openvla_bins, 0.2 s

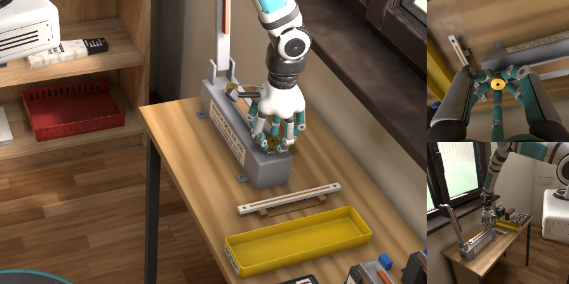R 126 -5 1504, -7 77 63, 73 -39 56, 33, tips 0 -25 146, 23 -8 146, 15 20 146, -15 20 146, -23 -8 146. Base. Camera 1051, 7 -77 -63

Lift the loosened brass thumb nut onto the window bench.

128 128 128 122 190 179 55 128 128 128 128 128 128 128 128 128 128 128 128 128 128 128 128 128 128
